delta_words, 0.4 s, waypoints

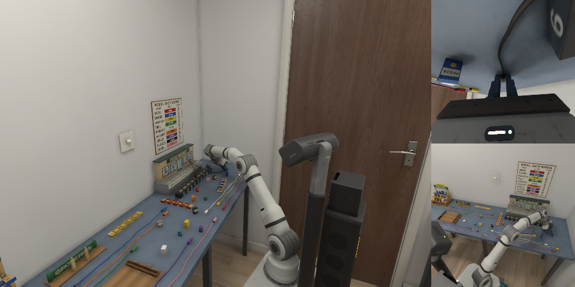R 65 607 1469, 47 78 42, -66 -1 75, 11. Base. Camera 622, 0 27 96, 100 1 0

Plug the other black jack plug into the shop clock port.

R up 12 away 1 tipleft 2 close 11 B500500500
